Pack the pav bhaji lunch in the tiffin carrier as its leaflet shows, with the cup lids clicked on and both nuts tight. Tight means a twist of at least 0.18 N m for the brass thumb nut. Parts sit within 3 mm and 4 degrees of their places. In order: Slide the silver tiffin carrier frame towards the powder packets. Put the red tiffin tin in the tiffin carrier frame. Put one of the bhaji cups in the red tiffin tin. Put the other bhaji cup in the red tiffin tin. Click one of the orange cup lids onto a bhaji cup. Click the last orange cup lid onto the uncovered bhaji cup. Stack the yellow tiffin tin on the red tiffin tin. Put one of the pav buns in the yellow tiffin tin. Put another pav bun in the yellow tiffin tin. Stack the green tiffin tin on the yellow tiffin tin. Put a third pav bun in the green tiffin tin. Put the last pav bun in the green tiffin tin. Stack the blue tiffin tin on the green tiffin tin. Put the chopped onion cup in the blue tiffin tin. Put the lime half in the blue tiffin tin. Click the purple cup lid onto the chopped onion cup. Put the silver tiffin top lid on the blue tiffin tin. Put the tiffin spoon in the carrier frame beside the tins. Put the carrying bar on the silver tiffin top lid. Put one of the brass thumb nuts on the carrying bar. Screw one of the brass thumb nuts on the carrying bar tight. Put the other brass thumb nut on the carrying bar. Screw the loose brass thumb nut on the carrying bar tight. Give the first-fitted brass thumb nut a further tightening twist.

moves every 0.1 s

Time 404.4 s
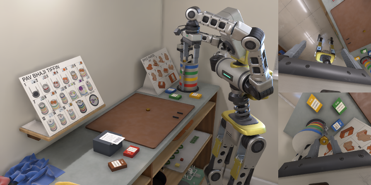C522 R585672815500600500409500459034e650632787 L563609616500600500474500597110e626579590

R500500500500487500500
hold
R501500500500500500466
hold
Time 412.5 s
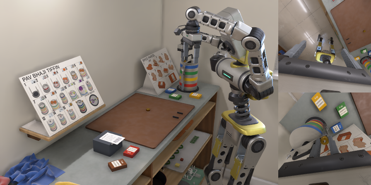C522 R586672815500600500419500442025e650633787 L563609616500600500474500597110e626579591

R499500499500538500500
R499500499500549500500
R499500499500552500500
R499500499500552500500
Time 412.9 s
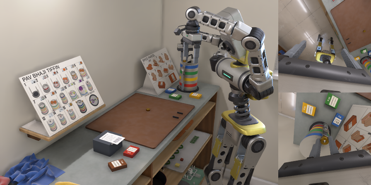C522 R586672815501600500400501506025e650630786 L563609616500600500474500597110e626579591

R500500499499552500500
R500500499499552500500
R500500499500552500500
R500500499500552500500
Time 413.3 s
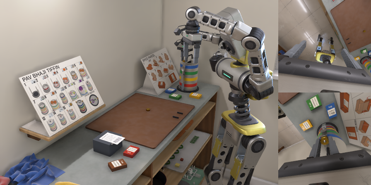C522 R586672815500600500434500575025e650627785 L563609616500600500474500597110e626579591

R500500499500551500500
R500500499500551500500
R500500499500552500500
R500500499500552500500
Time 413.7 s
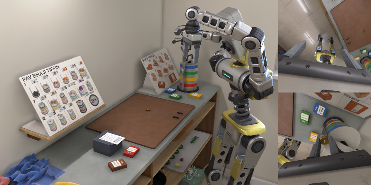C522 R585672815500600500497500600025e650623784 L563609616500600500474500597110e626579591

R500500499500552500500
R500500499500552500500
R500500499500551500500
R500500499500551500500
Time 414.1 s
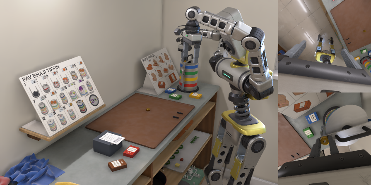C522 R586672815500600500576500565025e650618782 L563609616500600500474500597110e626579591

R500500498500552501500
R500500498500552501500
R499500498499552500500
R499500498499551500500
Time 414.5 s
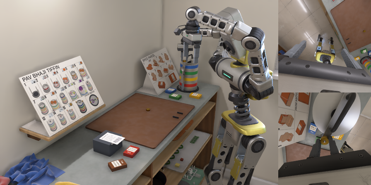C522 R586672815500600501600500491025e649613780 L563609616500600500474500597110e626579591

R499500499499551501500
R499500499499552501500
R499500499500552500500
R499500499500552500500
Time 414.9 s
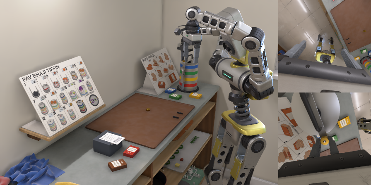C522 R586672815500600500563500423025e646607777 L563609616500600500474500597110e626579591

R499500499500552501500
R499500499500551501500
R499500499500550500500
R499500499500534500500
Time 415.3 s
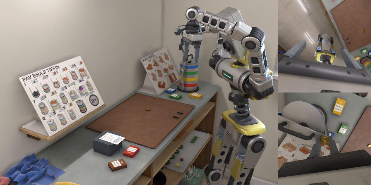C522 R586672815500600501490501401025e643600774 L563609616500600500474500597110e626579591

R499500499500513500500
hold
hold
R500500500500500500500
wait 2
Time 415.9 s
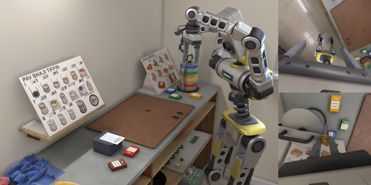C522 R586672815500600501478501402025e642599773 L563609616500600500474500597110e626579590

hold
R499500500500500500510
hold
hold
hold
